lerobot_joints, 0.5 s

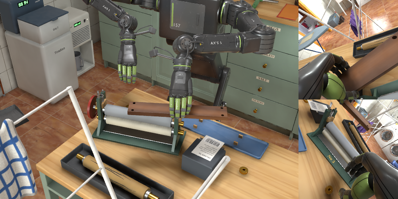R joints 114 45 -116 126 65 -53 64, 436 -103 173, 0 -1 -100, 88 47 0, 42, tips 15 18 124, 21 75 125, 4 75 125, -12 76 122, -28 78 109. L joints 98 31 -92 85 61 -82 73, 616 165 218, 0 1 -100, -95 -31 0, 52, tips 16 -14 124, 21 -81 125, 4 -81 125, -13 -80 122, -28 -76 109. Torso joints 400. Base. Camera 1578 539 1011, -72 -36 -59, -44 90 0
{"right_j1.pos": 114.4, "right_j2.pos": 45.4, "right_j3.pos": -115.8, "right_j4.pos": 126.2, "right_j5.pos": 65.0, "right_j6.pos": -52.6, "right_j7.pos": 63.6, "right_grip.pos": 43, "right_thumb_x.pos": 15.0, "right_thumb_y.pos": 18.5, "right_thumb_z.pos": 124.3, "right_index_x.pos": 20.8, "right_index_y.pos": 75.1, "right_index_z.pos": 125.4, "right_middle_x.pos": 3.6, "right_middle_y.pos": 75.1, "right_middle_z.pos": 125.3, "right_ring_x.pos": -12.3, "right_ring_y.pos": 76.0, "right_ring_z.pos": 122.0, "right_little_x.pos": -27.7, "right_little_y.pos": 78.2, "right_little_z.pos": 109.2, "left_j1.pos": 98.2, "left_j2.pos": 31.3, "left_j3.pos": -91.9, "left_j4.pos": 84.8, "left_j5.pos": 60.8, "left_j6.pos": -82.1, "left_j7.pos": 73.3, "left_grip.pos": 54, "left_thumb_x.pos": 15.8, "left_thumb_y.pos": -14.0, "left_thumb_z.pos": 124.4, "left_index_x.pos": 21.0, "left_index_y.pos": -80.6, "left_index_z.pos": 125.4, "left_middle_x.pos": 3.8, "left_middle_y.pos": -80.6, "left_middle_z.pos": 125.4, "left_ring_x.pos": -13.0, "left_ring_y.pos": -80.2, "left_ring_z.pos": 121.8, "left_little_x.pos": -27.6, "left_little_y.pos": -76.2, "left_little_z.pos": 109.5, "t1.pos": 400.3, "forward.pos": 0.0, "left.pos": 0.0, "turn_left.pos": 0.0}

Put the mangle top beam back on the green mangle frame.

{"right_j1.pos": 114.3, "right_j2.pos": 45.5, "right_j3.pos": -115.9, "right_j4.pos": 126.2, "right_j5.pos": 64.7, "right_j6.pos": -52.6, "right_j7.pos": 63.7, "right_grip.pos": 44, "right_thumb_x.pos": 15.1, "right_thumb_y.pos": 18.6, "right_thumb_z.pos": 124.1, "right_index_x.pos": 20.8, "right_index_y.pos": 74.7, "right_index_z.pos": 125.4, "right_middle_x.pos": 3.6, "right_middle_y.pos": 74.9, "right_middle_z.pos": 125.3, "right_ring_x.pos": -12.3, "right_ring_y.pos": 75.8, "right_ring_z.pos": 122.0, "right_little_x.pos": -27.7, "right_little_y.pos": 78.1, "right_little_z.pos": 109.2, "left_j1.pos": 101.7, "left_j2.pos": 17.0, "left_j3.pos": -89.0, "left_j4.pos": 81.9, "left_j5.pos": 63.8, "left_j6.pos": -87.9, "left_j7.pos": 75.9, "left_grip.pos": 38, "left_thumb_x.pos": 15.8, "left_thumb_y.pos": -54.0, "left_thumb_z.pos": 112.4, "left_index_x.pos": 21.0, "left_index_y.pos": -57.6, "left_index_z.pos": 120.4, "left_middle_x.pos": 4.1, "left_middle_y.pos": -68.5, "left_middle_z.pos": 123.1, "left_ring_x.pos": -12.0, "left_ring_y.pos": -75.2, "left_ring_z.pos": 120.8, "left_little_x.pos": -27.6, "left_little_y.pos": -76.0, "left_little_z.pos": 109.5, "t1.pos": 401.1, "forward.pos": 0.0, "left.pos": 0.0, "turn_left.pos": 0.0}
